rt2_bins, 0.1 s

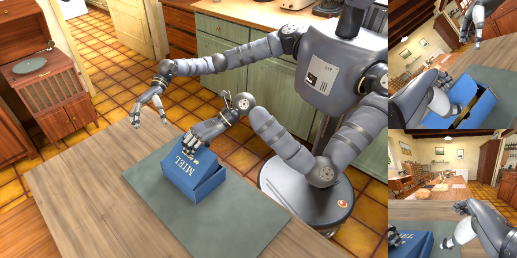R 749 -131 181, 19 67 -71, 96 2 27, 85, tips 15 -4 125, 21 97 126, 4 96 126, -13 95 122, -28 98 106. L 647 10 125, 37 -3 -93, -92 10 -37, 50, tips 17 -14 124, 21 -80 125, 4 -78 125, -13 -74 121, -28 -76 110. Base. Camera 853 574 766, -26 -69 -68, -90 42 -9

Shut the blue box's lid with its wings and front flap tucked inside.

0 128 128 128 128 128 128 18 128 128 128 128 128 128 128 128 129 128 128 128 128 128 128 126 128 124 128 131 128 161 128 129 128 128 128 128 128 128 128 128 128 128 128 128 128 128 128 128
